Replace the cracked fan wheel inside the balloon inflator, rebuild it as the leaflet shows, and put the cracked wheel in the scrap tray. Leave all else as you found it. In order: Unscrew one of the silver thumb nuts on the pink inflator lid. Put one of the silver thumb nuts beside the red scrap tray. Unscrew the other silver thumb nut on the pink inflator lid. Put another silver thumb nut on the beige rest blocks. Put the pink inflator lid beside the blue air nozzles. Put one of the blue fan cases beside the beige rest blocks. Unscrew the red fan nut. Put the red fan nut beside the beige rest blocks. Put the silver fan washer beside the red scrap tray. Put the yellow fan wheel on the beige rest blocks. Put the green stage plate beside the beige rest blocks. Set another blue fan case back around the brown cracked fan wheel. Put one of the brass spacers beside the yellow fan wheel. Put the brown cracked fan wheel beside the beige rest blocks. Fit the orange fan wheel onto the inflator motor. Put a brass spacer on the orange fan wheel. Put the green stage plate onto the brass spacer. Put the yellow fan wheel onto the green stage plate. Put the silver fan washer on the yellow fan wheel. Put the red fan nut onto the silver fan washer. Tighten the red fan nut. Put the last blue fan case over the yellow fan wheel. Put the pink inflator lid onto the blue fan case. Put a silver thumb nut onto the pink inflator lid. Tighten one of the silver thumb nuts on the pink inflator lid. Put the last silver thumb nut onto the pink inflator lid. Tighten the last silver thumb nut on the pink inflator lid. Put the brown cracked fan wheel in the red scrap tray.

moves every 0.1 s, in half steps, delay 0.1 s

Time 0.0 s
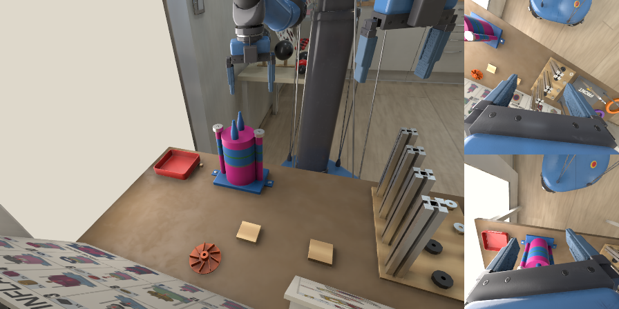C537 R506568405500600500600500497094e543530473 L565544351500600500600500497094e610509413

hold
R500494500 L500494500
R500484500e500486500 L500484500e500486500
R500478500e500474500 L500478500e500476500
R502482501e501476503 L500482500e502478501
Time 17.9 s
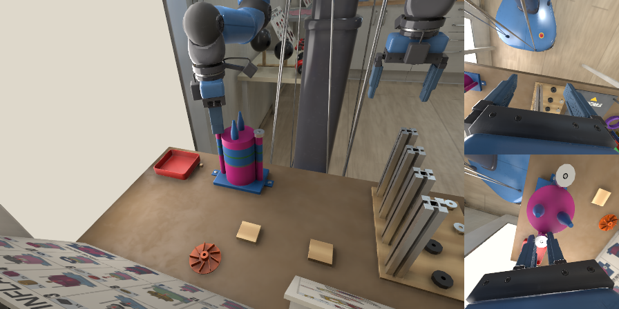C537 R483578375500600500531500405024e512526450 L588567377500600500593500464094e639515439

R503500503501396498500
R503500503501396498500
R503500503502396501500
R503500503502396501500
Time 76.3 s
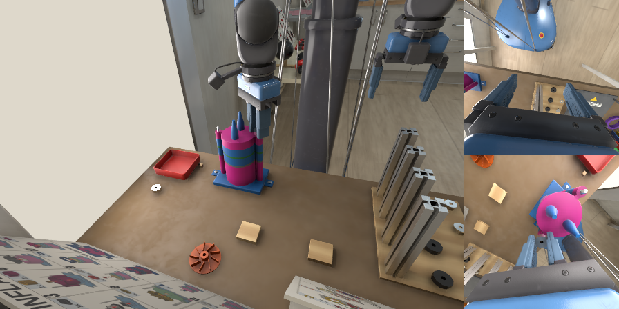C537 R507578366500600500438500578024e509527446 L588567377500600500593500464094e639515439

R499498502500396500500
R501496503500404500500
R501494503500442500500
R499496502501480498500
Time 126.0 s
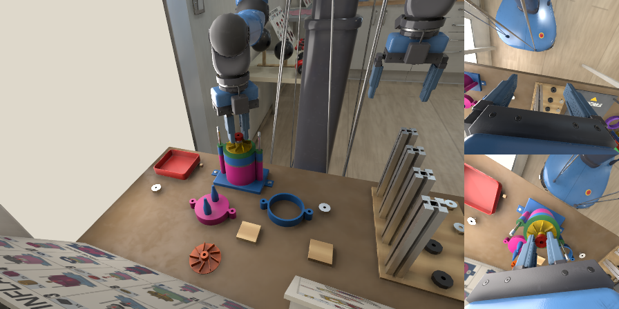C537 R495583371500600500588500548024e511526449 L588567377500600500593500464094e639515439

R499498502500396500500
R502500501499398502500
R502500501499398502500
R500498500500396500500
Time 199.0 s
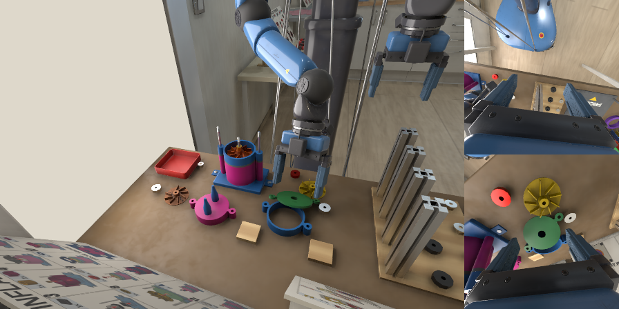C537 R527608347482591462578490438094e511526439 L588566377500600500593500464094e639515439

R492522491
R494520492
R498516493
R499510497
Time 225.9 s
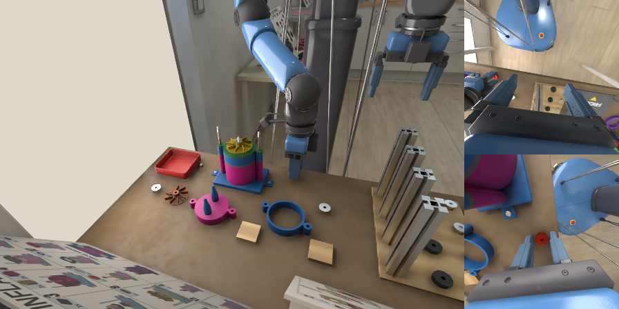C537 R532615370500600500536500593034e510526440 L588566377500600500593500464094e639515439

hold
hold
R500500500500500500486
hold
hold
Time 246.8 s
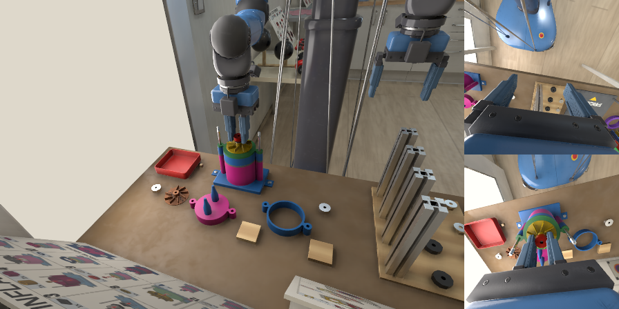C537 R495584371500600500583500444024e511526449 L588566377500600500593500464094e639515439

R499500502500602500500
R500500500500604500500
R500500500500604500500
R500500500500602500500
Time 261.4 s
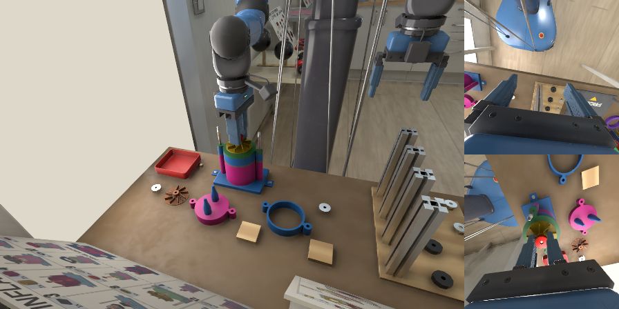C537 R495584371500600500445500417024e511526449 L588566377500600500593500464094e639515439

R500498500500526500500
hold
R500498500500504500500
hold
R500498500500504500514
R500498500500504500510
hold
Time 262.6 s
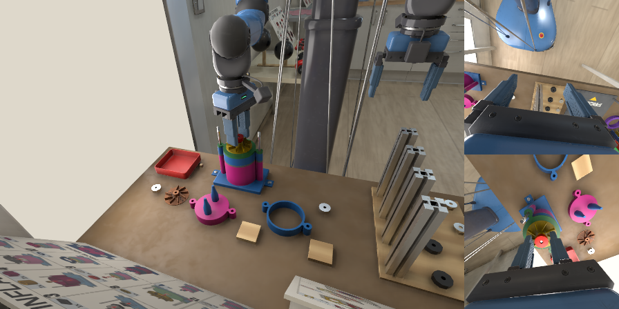C537 R495584371500600500435500424034e511526449 L588566377500600500593500464094e639515439

hold
hold
R499502502
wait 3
R502492501
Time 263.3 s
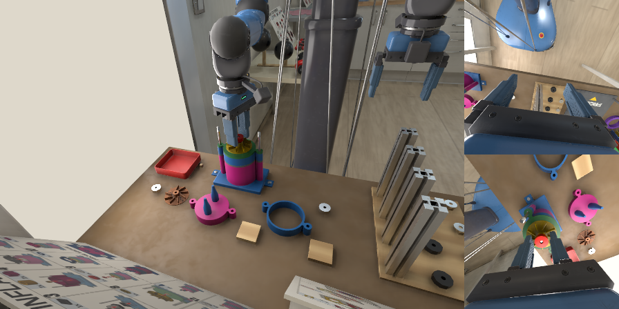C537 R495585371500600500435500424034e511526449 L588566377500600500593500464094e639515439

R502484501
R500476500
R501472498500496500540
R503472492500478500540
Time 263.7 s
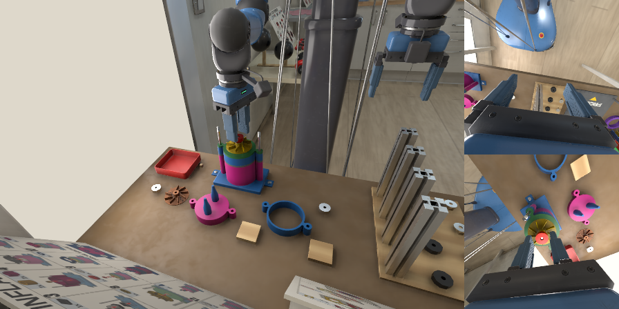C537 R495580371500600500436500423034e511526449 L588566377500600500593500464094e639515439

R508474488500456500540
R515480475500428500540
R522488465500406500540
R528500454500398500532
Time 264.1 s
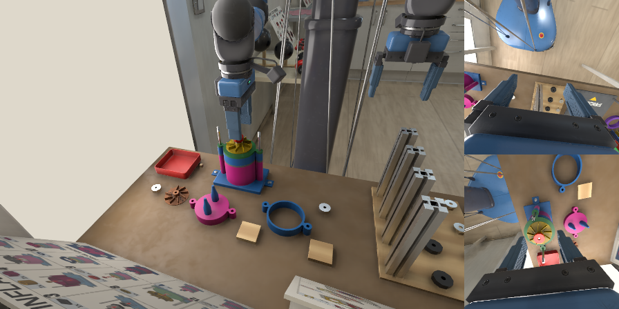C537 R498575366500600500482500402076e510526444 L588566377500600500593500464094e639515439

R532508449500398500500
R532514447500396500500
R532520447500396500500
R532524449501398498500
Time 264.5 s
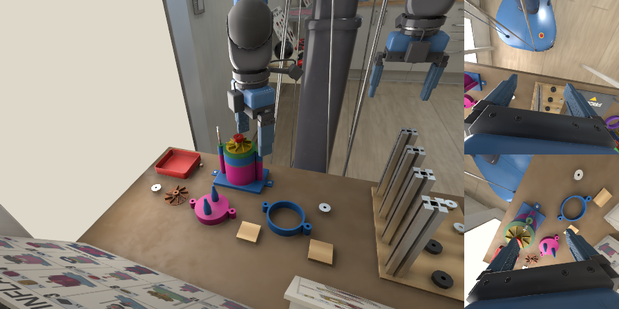C537 R505579354499600500558500418094e509526434 L588566377500600500593500464094e639515439

R531526451501398498500
R528532453500396500500
R528536454498396499500
R527538458498396499500
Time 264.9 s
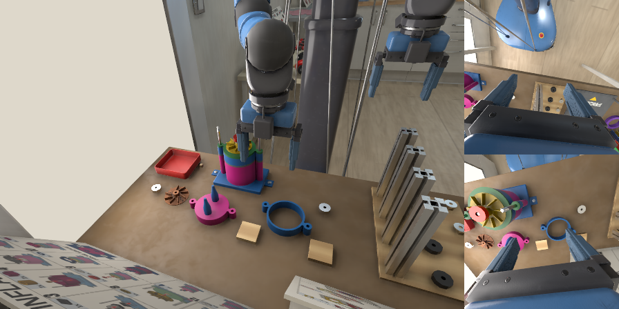C537 R512586344500600500599500483094e510524424 L588566377500600500593500464094e639515439

R525542462500398500500
R522546465500398500500
R519550468498400499500
R515552475498418499500
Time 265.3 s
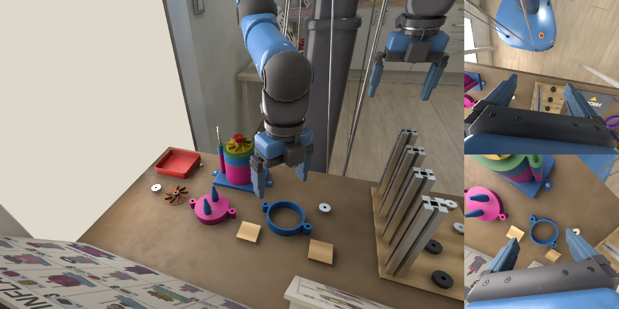C537 R517596336500600500582500557094e511522414 L588566377500600500593500464094e639515439

R512548483500442500500
R508542488500468500500
R504534493
R501524498498500499500
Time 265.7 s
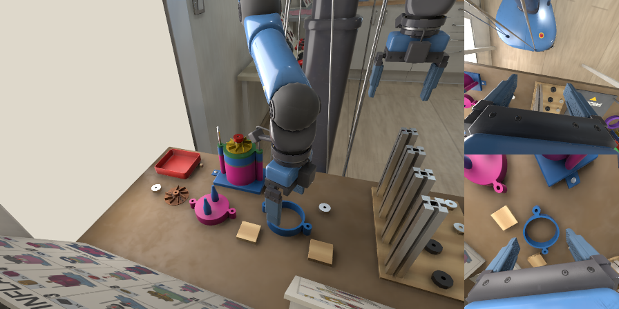C537 R519606333500600501563500578094e513519407 L588566377500600500593500464094e639515439

R500516500
R500508500
hold
hold
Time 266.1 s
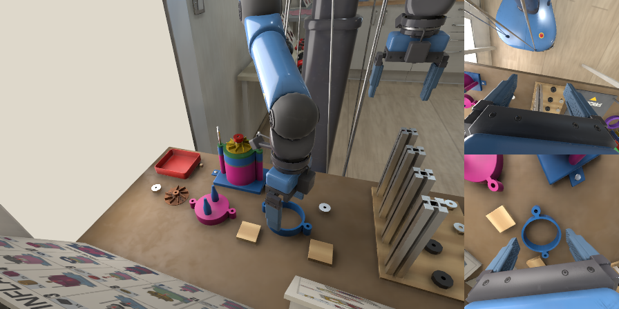C537 R519608333500600500563500578094e513519407 L588566377500600500593500464094e639515439

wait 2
R500518500
R500536500
R500534500
R500520500
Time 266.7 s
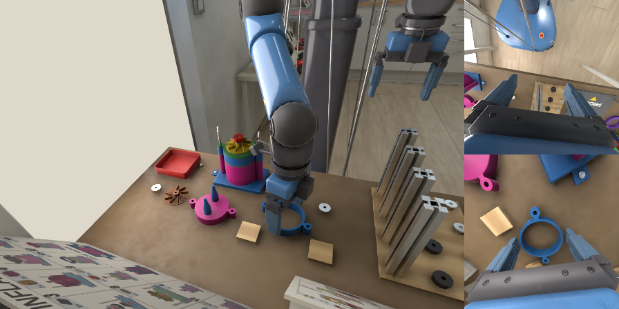C537 R519615333500600500563500578094e513517403 L588566377500600500593500464094e639515439

R500510500
hold
hold
R500498500500502500486
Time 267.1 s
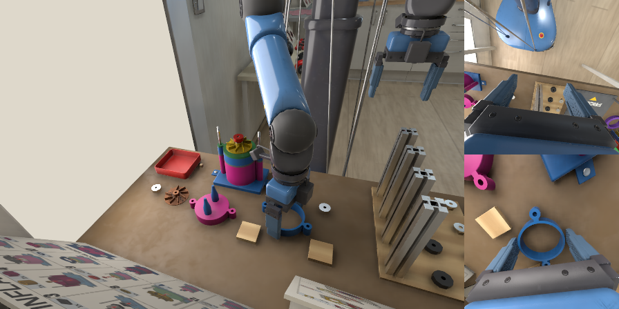C537 R519615333500600500563500578094e513517402 L588566377500600500593500464094e639515439

hold
R500500500
hold
hold
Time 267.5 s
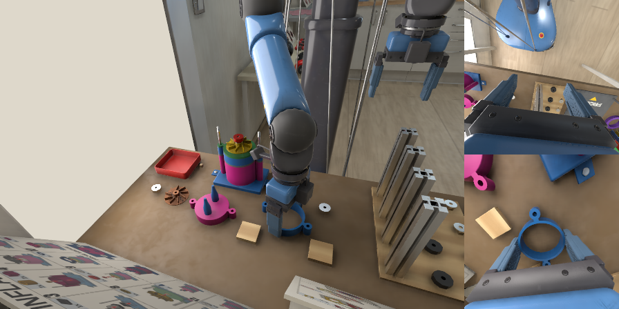C537 R519615333500600500564500577083e513517402 L588566377500600500593500464094e639515439

hold
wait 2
R500484500
R500466500500498500500
R497444503500492500500
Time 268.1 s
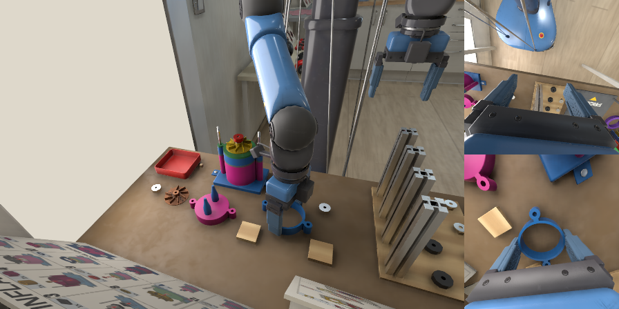C537 R519612333500600500563500577083e513518405 L588566377500600500593500464094e639515439

R495424509500486500500
R489412520502484501500
R481408532502484501500
R473412542500484500500
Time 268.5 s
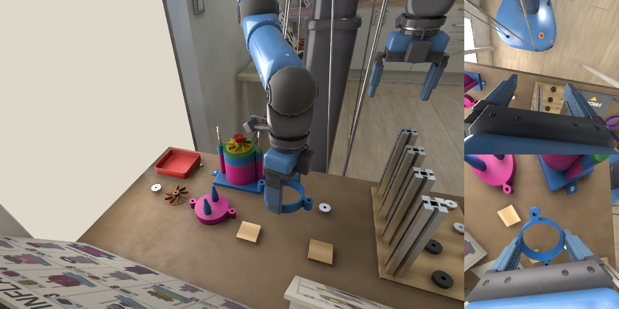C537 R517593337500600500554500584083e511522416 L588566377500600500593500464094e638515439

R468418551500484500500
R463426559502484501500
R459432566502482501500
R455442573502482501500
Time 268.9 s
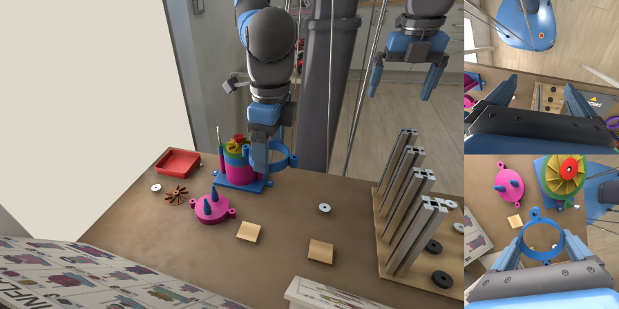C537 R509576349500600499543501590083e509525429 L588566377500600500593500464094e638515439

R453454577502484501500
R453468579
R454484575
R464508558
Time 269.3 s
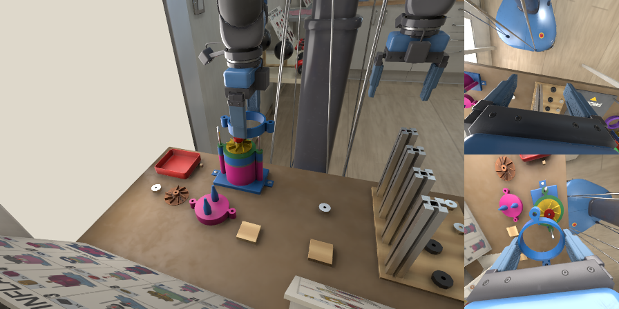C537 R498569366500600499537501593083e510526444 L588566377500600500593500464094e638515439

R477526537
R491524516
R497516503
hold
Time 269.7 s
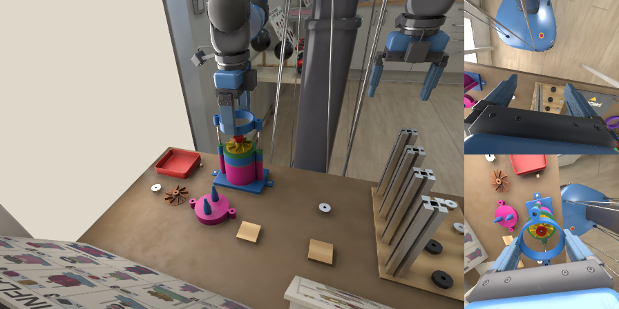C537 R495573371500600500537500593083e511526448 L588566377500600500593500464094e639515439

hold
hold
hold
R500502500
R500504500
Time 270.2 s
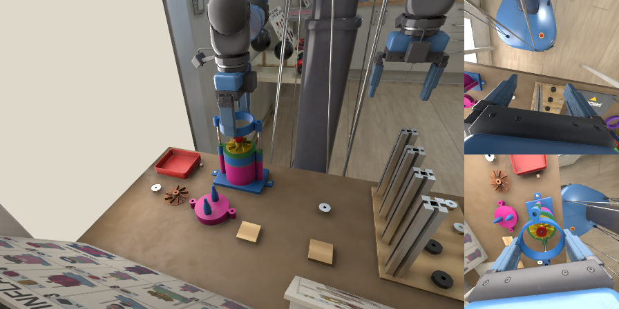C537 R495574371500600500537500593083e511526448 L588566377500600500593500464094e639515439

R500506500
R502510501
R502510501
R500510500
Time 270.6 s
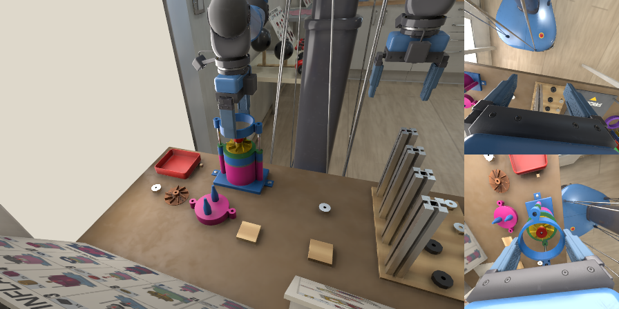C537 R496576371500600500537500593083e511526449 L588566377500600500593500464094e639515439

R500510500
R500512500
R500512500
R500510500
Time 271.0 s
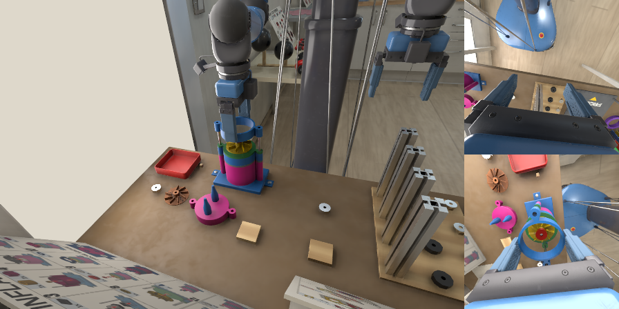C537 R495578371500600500537500593083e511526449 L588566377500600500593500464094e639515439

R500510500
R500510500
R500510500
R500510500
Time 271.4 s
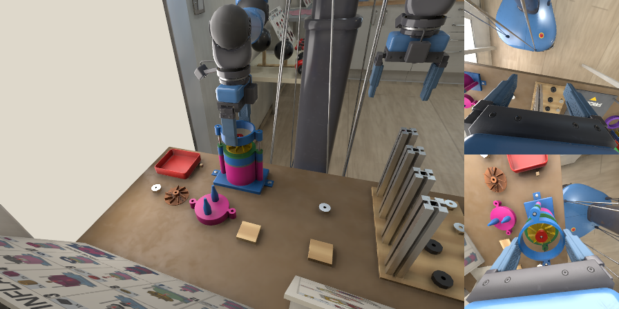C537 R495581371500600500537500593083e511526449 L588566377500600500593500464094e639515439

R500510500
R500510500
R499512502
R500512500
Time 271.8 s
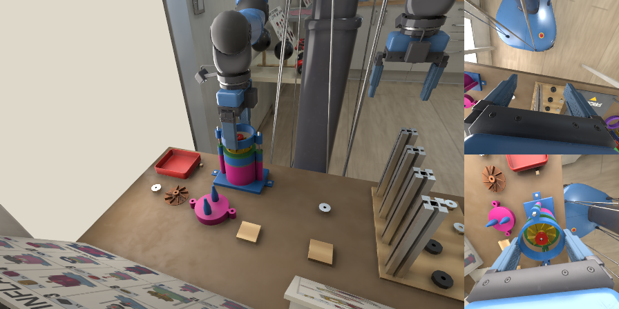C537 R495583371500600500537500593083e511526449 L588566377500600500593500464094e639515439

R500510500
R500510500
R500510500
R500510500
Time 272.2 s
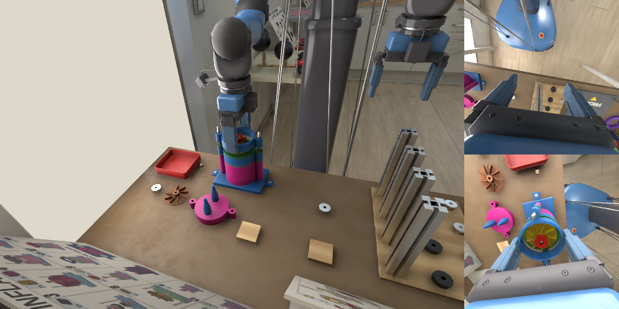C537 R495586371500600500537500593083e511526449 L588566377500600500593500464094e639515439

R500510500
R500510500
R500510500500500500514
hold
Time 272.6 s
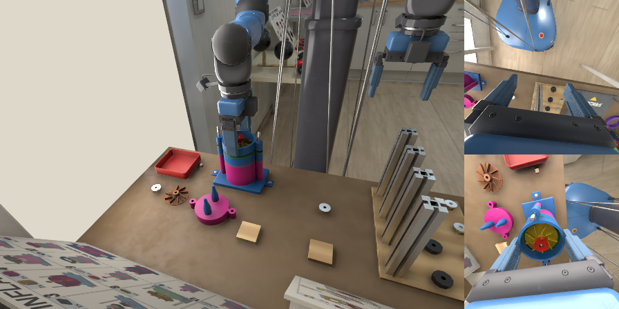C537 R495588371500600500537500593083e511526449 L588566377500600500593500464094e639515439

hold
hold
hold
hold
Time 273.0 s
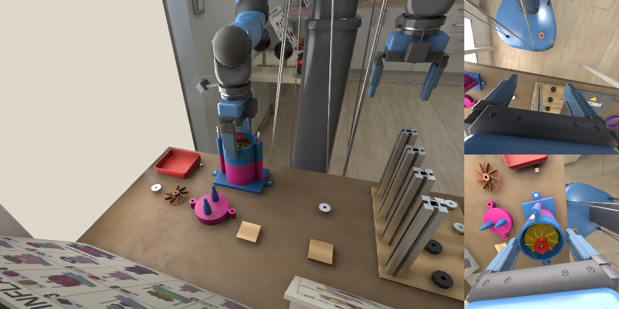C537 R495589371500600500537500593094e511526449 L588566377500600500593500464094e639515439

hold
hold
R500490500
R500482500
R500472500
